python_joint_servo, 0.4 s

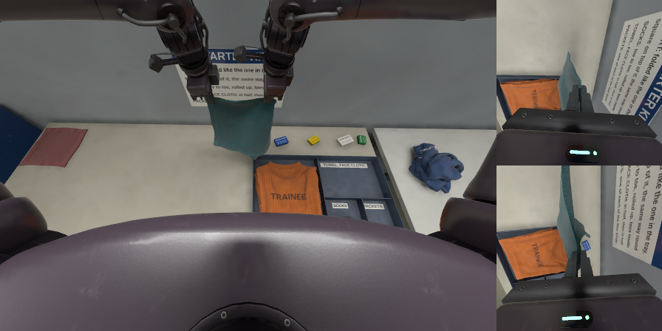R joints 122 23 -112 98 -70 15 -104, 535 -60 453, 24 6 -97, 97 -1 24, 5. L joints 126 30 -117 103 -68 15 71, 535 117 453, 25 -4 -97, 97 0 25, 3. Torso joints 946. Base. Head 0 63. Camera 121 0 816, 45 0 -89, 0 -100 0
right.servo_j([2.124, 0.397, -1.951, 1.713, -1.214, 0.254, -1.815])
right.gripper.move(0.005)
left.servo_j([2.197, 0.523, -2.050, 1.791, -1.186, 0.264, 1.247])
left.gripper.move(0.003)
torso.move(0.946)
base.move(0.000, 0.000, 0.000)
head.move(-0.001, 1.100)

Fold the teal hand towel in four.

right.servo_j([2.124, 0.400, -1.951, 1.715, -1.214, 0.254, -1.815])
right.gripper.move(0.004)
left.servo_j([2.197, 0.520, -2.050, 1.790, -1.186, 0.264, 1.247])
left.gripper.move(0.000)
base.move(-0.002, 0.105, 0.000)
head.move(0.001, 1.099)
